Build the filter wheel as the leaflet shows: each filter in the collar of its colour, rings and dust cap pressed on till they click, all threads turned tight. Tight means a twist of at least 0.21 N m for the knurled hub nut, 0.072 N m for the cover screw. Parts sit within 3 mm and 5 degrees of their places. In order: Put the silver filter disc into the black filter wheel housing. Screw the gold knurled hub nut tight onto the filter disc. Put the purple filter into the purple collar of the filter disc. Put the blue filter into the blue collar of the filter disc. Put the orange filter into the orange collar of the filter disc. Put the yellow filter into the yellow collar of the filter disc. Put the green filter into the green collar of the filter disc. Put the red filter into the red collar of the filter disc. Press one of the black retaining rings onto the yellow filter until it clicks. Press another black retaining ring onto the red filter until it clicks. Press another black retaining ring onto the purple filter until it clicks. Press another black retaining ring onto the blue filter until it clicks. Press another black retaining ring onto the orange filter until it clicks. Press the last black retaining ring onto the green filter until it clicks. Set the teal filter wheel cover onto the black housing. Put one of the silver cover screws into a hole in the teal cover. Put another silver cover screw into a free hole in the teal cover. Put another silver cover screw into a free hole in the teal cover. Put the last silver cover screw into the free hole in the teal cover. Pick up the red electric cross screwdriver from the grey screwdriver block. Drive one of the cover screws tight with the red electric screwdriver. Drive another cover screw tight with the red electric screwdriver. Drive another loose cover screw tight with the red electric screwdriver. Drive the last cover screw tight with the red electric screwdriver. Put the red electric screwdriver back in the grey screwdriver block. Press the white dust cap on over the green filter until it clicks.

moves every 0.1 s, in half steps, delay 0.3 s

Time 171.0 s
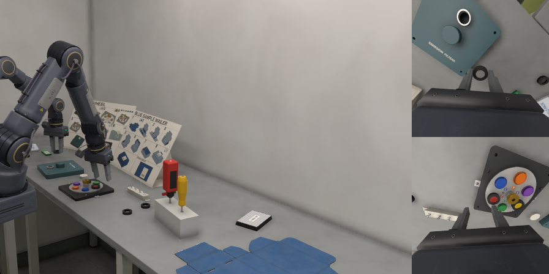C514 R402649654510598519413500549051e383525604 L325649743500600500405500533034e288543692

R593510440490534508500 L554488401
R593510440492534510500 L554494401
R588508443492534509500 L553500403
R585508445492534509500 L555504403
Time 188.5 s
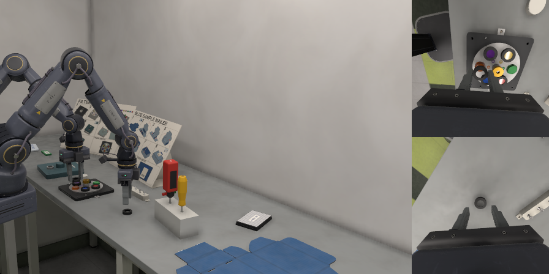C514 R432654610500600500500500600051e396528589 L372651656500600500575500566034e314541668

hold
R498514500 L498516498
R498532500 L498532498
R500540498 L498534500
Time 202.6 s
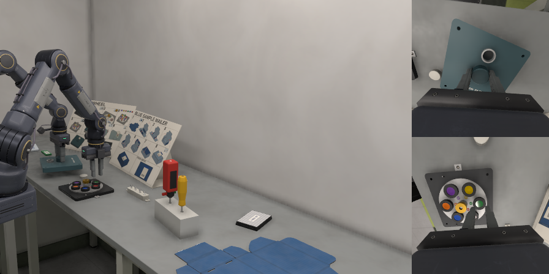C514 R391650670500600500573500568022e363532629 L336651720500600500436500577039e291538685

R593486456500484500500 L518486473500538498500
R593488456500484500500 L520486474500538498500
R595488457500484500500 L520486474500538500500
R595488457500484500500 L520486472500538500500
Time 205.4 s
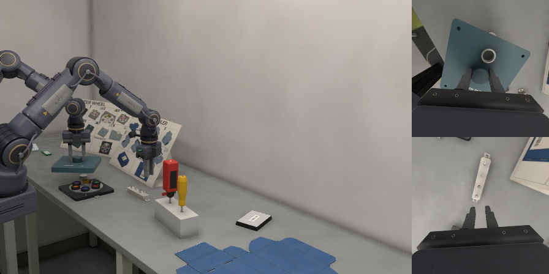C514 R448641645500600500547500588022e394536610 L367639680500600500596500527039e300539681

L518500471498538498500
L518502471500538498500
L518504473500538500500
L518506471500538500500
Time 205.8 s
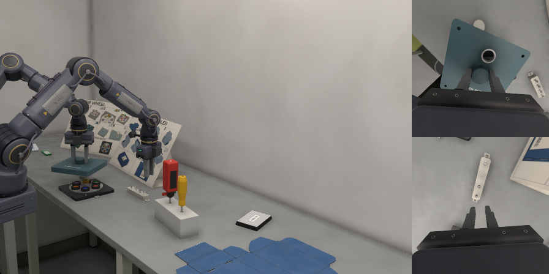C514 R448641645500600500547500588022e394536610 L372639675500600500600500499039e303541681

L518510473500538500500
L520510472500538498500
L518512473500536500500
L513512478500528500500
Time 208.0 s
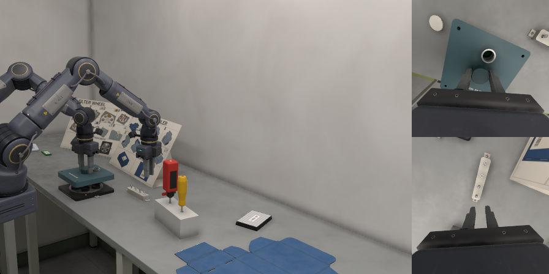C514 R448641645500600500547500588022e394536610 L381645664500600500585500447039e313550680

L497540497
L497548497
L498532500
L496514499
L496502499
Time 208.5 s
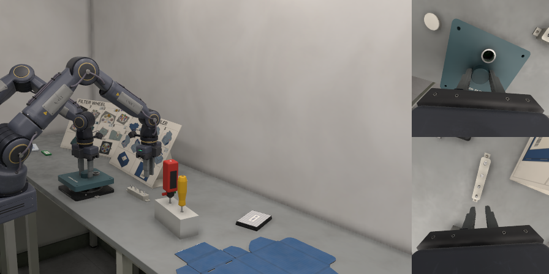C514 R448641645500600500547500588022e394536610 L380651663500600500584500446039e314553681

hold
L498496500
hold
L498498500
L498500500
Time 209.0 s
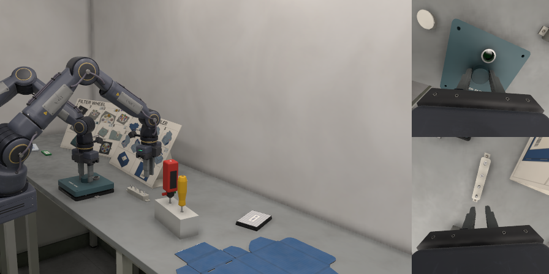C514 R448641645500600500547500588022e394536610 L380655663500600500584500446039e316555681

L498504500
L498506500
L498504500
hold
L498498502500500500500
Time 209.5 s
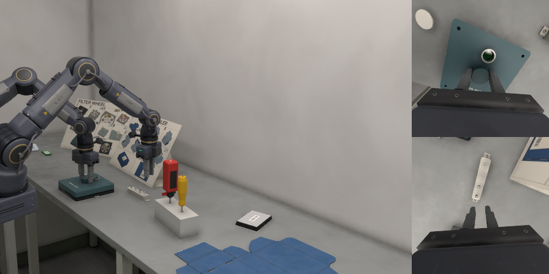C514 R448641645500600500547500588022e394536610 L380656663500600500584500447039e316555681

hold
L498496500
hold
hold
hold
L498498500500500500511
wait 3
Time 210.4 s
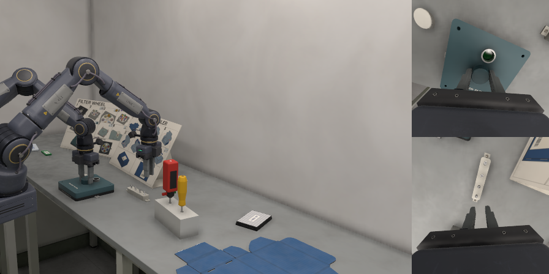C514 R448641645500600500547500588022e394536610 L381656663500600500585500447039e316556681

hold
L496482499
L496462501
R484502509500494500500 L492456507500488500500
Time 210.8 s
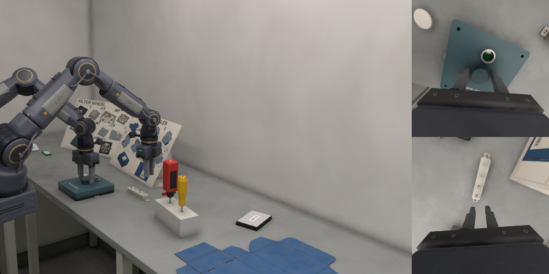C514 R448641645500600500547500588022e394536610 L381656663500600500585500447050e316556681

R468508524500488500500 L485462513500474500500
R450516541500482500500 L479472524500466500500
R438524550498478500500 L473480533500464500500
R433528555500476498500 L468488536500462500500
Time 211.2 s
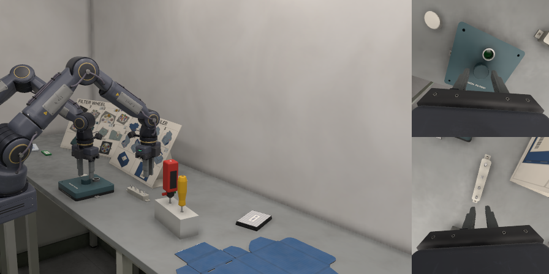C514 R446641647500600500544500590022e394536610 L380650664500600500587500451050e314553681

R431530555500476500500 L465492538500462500500
R447528540500482500500 L463494541500464500500
R466526525500488500500 L464496544500464500500
R481516512 L462496543500462500500
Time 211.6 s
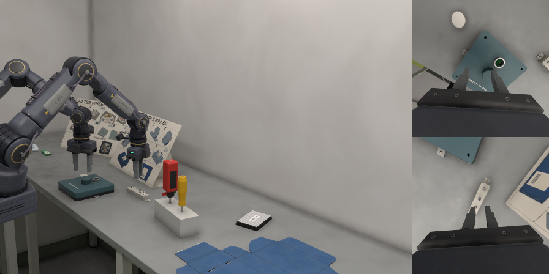C514 R434647657500600500530500595022e390537616 L375646671500600500597500476050e309548682

L462498545500462500500
L462498545500462500500
L464498545500464500500
L462498545500464500500
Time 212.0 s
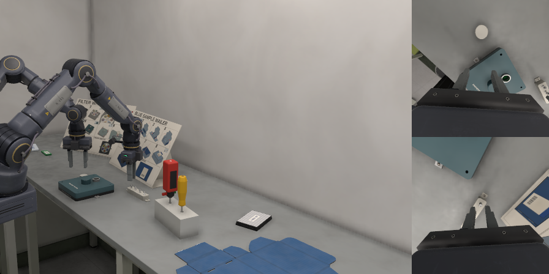C514 R428651662500600500522500597022e388539621 L367646680500600500600500503050e302544684

L460498545500464500500
L462498545500462500500
L462498545502462500500
L462500545500462500500
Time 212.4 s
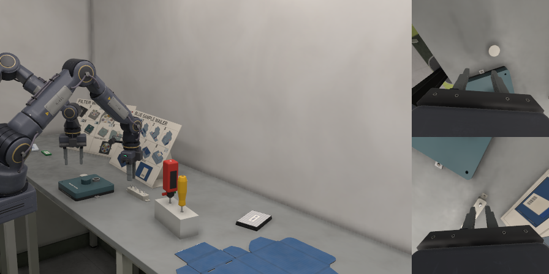C514 R427651662500600500523500597022e388539621 L360646690500600500596500529050e296542687

L461500547500462500500
R498498500500498500500 L462500545500464500500
L462498543500464500500
L462498543500464500500
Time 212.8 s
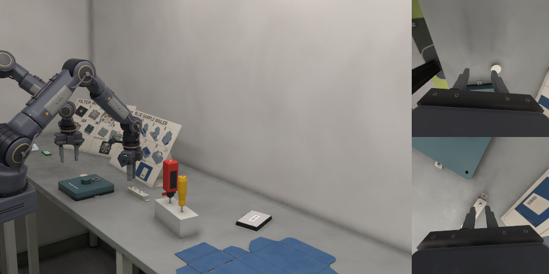C514 R428651662500600500523500597022e388539621 L352646700500600500584500555050e290540688

L464500544500462500500
L464502544500462500500
L465502542502464500500
L467506538502464500500
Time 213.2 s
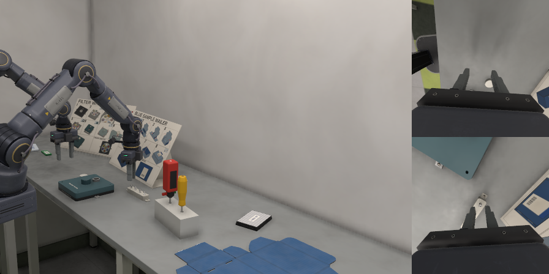C514 R427651662500600500522500598022e388539621 L344646709500600500566500575050e285539689

L470508535500464500500
L478512526500470500500
L486514516500478500500
L493510505500488500500
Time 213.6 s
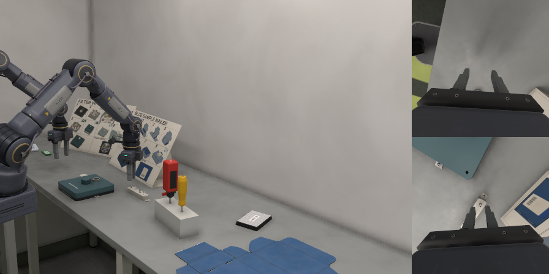C514 R427651662500600500522500598022e388539621 L337647718500600500544500590050e282539690

hold
hold
hold
hold
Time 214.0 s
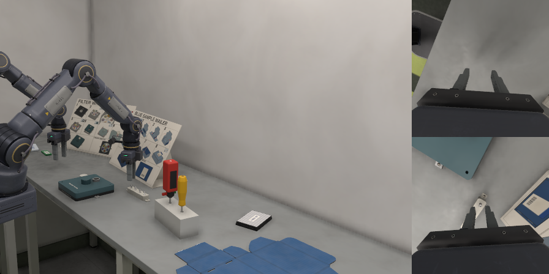C514 R427651663500600500522500598022e388539621 L335649721500600500531500595050e282540692

hold
L500498498
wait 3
R500516498
R500532498
R498536498
R498528500
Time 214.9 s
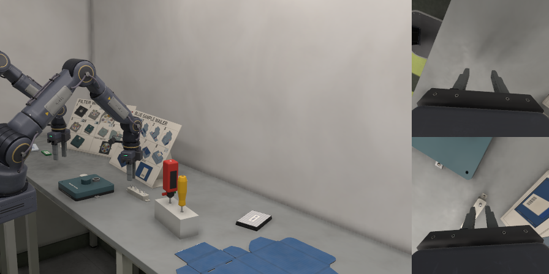C514 R428651663500600500522500598022e388539621 L335649721500600500531500595050e282540692

R498518498
hold
hold
R498498500500500500485
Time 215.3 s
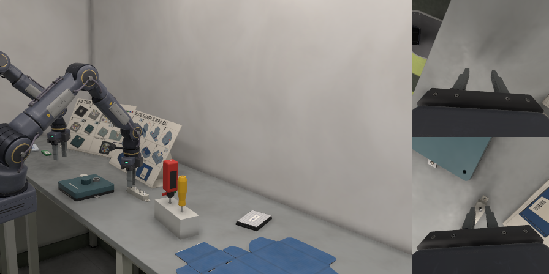C514 R427659662500600500522500598022e390543623 L335649721500600500531500595050e282540692

hold
hold
R498498498
hold
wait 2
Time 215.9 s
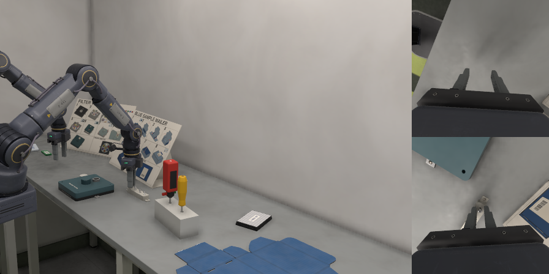C514 R428659663500600500522500598010e390543623 L335649721500600500531500595050e282540692

R498498498500500500497
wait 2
R498476500
R494452499
R473434500500488498500
R447432501500474500500
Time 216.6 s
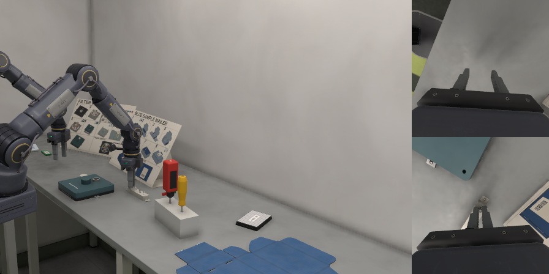C514 R428659662500600500522500598008e390543623 L335649721500600500531500595050e282540692

R422440502500468500500
R410454501500470500500
R403464502500470500500
R397470503500468500500
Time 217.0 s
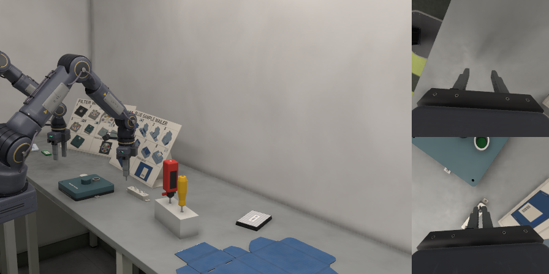C514 R420646663500600500510500599008e385535619 L335649721500600500531500595050e282540692

R395478502500468500500
R397488503500470500500
R397498503500470502500
R397506503500470502500 L500500498
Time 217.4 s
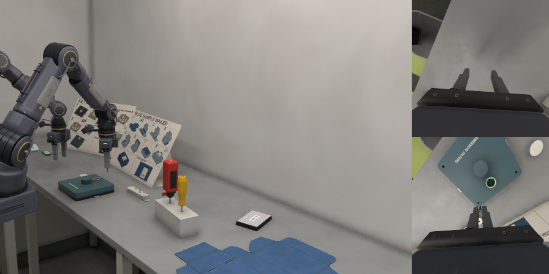C514 R400639663501600500488500599008e376526613 L335649721500600500531500595050e282540692

R397514503500470500500
R402522502500472500500
R402528502500470500500
R408530501500472500500
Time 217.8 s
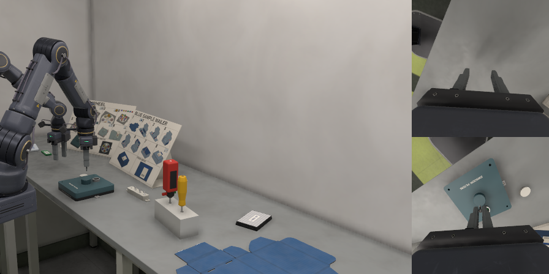C514 R379639664500600500467500594008e368522612 L335649721500600500531500595050e282540692

R429528499500480500500
R453524500500488502500
R476514499500494502500
hold
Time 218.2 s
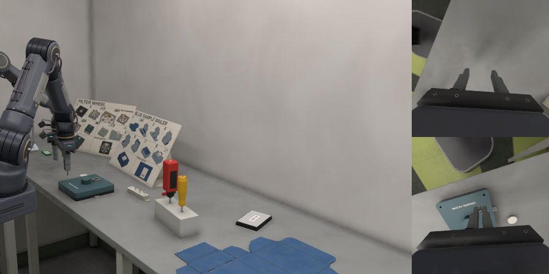C514 R359645665501600500448500585008e359523617 L335649721500600500531500595050e282540692

hold
hold
hold
hold
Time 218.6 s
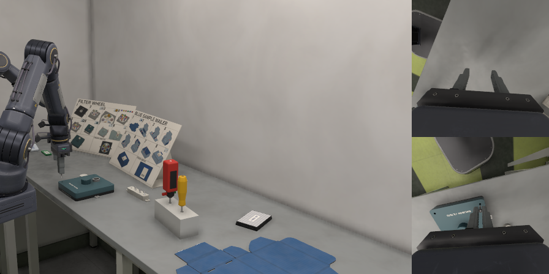C514 R355648665500600500445500583008e357524621 L335649721500600500531500595050e282540692

R502498498
hold
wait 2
R502508498
R504516501
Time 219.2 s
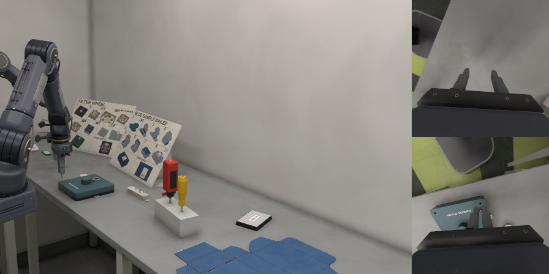C514 R355647665500600500445500583008e357524620 L335649721500600500531500595050e282540692

R502518500
R500514500
R500508498
hold
hold
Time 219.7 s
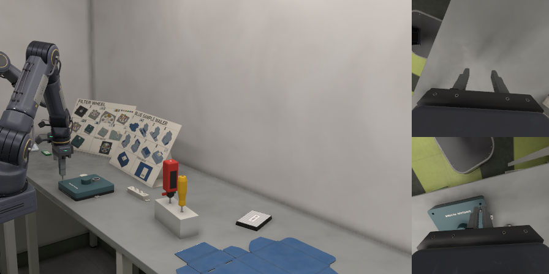C514 R356650665500600500445500583008e357526623 L335649721500600500531500595050e282540692

hold
R498502498
R498504498
R498506498
R500506498
